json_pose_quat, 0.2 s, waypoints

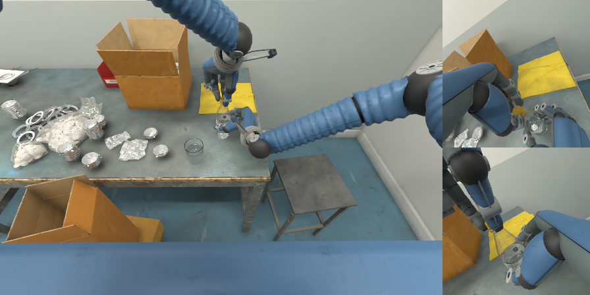R 781 -15 86, 48 68 -55, 82 -57 2, 52, tips 29 34 198, 38 112 199, 6 114 199, -22 107 194. L 776 -15 225, 0 1 -100, -93 -37 0, 20, tips 26 -52 197, 42 -100 200, 11 -96 199, -18 -65 102. Camera 100 -2 712, 64 0 -76, -1 -100 0
{"right": {"position": [0.781, -0.015, 0.086], "rotation": [0.213, -0.779, -0.411, -0.423], "gripper": 0.052, "thumb": [0.029, 0.034, 0.198], "index": [0.038, 0.112, 0.199], "middle": [0.006, 0.114, 0.199], "ring": [-0.022, 0.107, 0.194]}, "left": {"position": [0.776, -0.015, 0.225], "rotation": [0.002, -0.827, 0.562, 0.002], "gripper": 0.020, "thumb": [0.026, -0.052, 0.197], "index": [0.042, -0.100, 0.200], "middle": [0.011, -0.096, 0.199], "ring": [-0.018, -0.065, 0.102]}}

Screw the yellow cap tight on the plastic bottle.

{"right": {"position": [0.781, -0.016, 0.083], "rotation": [0.212, -0.779, -0.412, -0.423], "gripper": 0.038, "thumb": [0.026, 0.064, 0.191], "index": [0.037, 0.095, 0.195], "middle": [0.007, 0.105, 0.198], "ring": [-0.022, 0.106, 0.194]}, "left": {"rotation": [0.002, -0.810, 0.587, 0.002], "gripper": 0.005, "thumb": [0.028, -0.069, 0.192], "index": [0.040, -0.089, 0.197], "middle": [0.010, -0.089, 0.196], "ring": [-0.018, -0.065, 0.097]}}
